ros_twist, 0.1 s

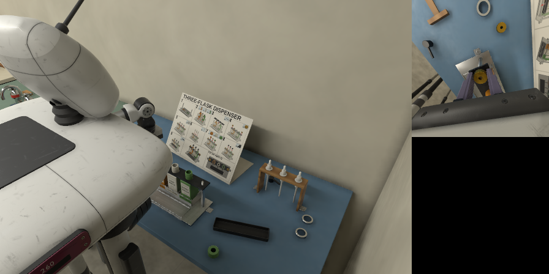R 560 257 143, 0 1 -100, 98 -20 -1, 29. Base. Camera -50 -482 852, 67 49 -56, 59 -81 -1

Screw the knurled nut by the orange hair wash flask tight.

twist: {linear: {x: -0.004, y: -0.002, z: 0.000}, angular: {x: -0.03, y: 0.00, z: -1.98}}
gripper: {position: 0.022}
cmd_vel: {linear: {x: 0.000, y: 0.000}, angular: {z: 0.00}}
